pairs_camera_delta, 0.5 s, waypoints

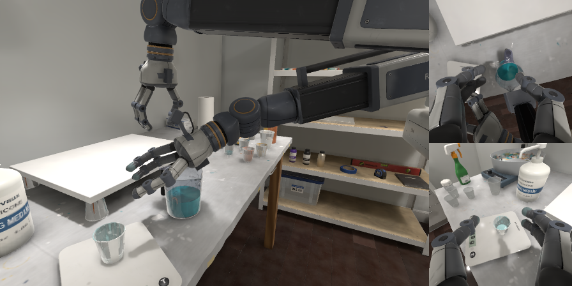R -140 68 414, -84 50 -23, -39 -26 88, 73, tips 0 -46 146, 12 44 147, -12 45 146. L -141 -54 565, -11 92 37, 72 -18 67, 51, tips 0 35 145, 12 -33 147, -12 -33 147. Camera 353, 1 -96 -28

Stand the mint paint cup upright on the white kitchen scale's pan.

R: position x=+0 y=-1 z=-1 rotation rx=-0.1 ry=+0.3 rz=+0.3 grip=+1 thumb thumb_x=+0 thumb_y=+0 thumb_z=+0 index index_x=+0 index_y=+0 index_z=+0 middle middle_x=+0 middle_y=+0 middle_z=+1 | L: position x=-1 y=+0 z=+0 grip=+1 thumb thumb_x=+0 thumb_y=+0 thumb_z=+0 index index_x=+0 index_y=+0 index_z=+0 middle middle_x=+0 middle_y=+0 middle_z=+0
